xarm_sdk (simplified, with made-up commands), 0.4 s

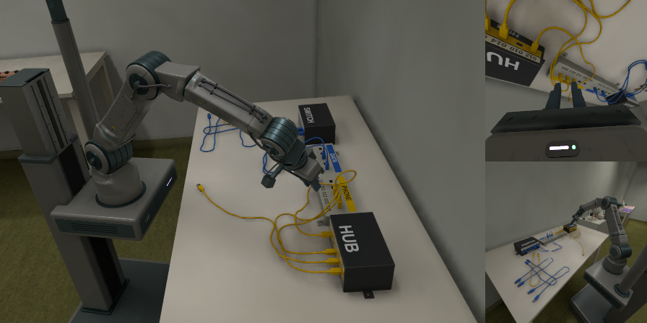R 690 -88 159, 30 40 -86, -79 61 1, 20. Base. Camera 747 -990 816, -22 81 -54, 98 21 -8
arm.set_servo_cartesian([689.9, -88.2, 159.2, 179.3, 30.3, -128.3])
arm.set_gripper_position(152)
base.move(0.0, 0.0, 0.0)

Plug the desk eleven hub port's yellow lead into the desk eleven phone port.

arm.set_servo_cartesian([675.0, -0.3, 101.0, 178.9, 33.5, -101.9])
